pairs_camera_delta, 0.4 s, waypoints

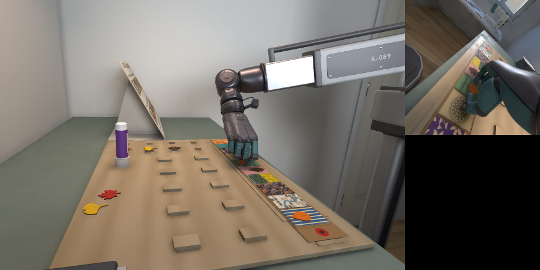R 109 77 629, -4 97 26, 28 26 -93, 12, tips 18 25 104, 17 70 105, 7 34 77, -8 29 71, -18 31 62. Base. Camera 1100, 5 -97 -26

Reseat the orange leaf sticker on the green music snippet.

position x=-5 y=-14 z=+11 rotation rx=+5.7 ry=-0.2 rz=+1.7 grip=+1 thumb thumb_x=+0 thumb_y=+0 thumb_z=+0 index index_x=+0 index_y=+1 index_z=+1 middle middle_x=+0 middle_y=+2 middle_z=+7 ring ring_x=+0 ring_y=+2 ring_z=+6 little little_x=+0 little_y=+1 little_z=+7 | base forward=+0 left=+0 turn_left=+0.0
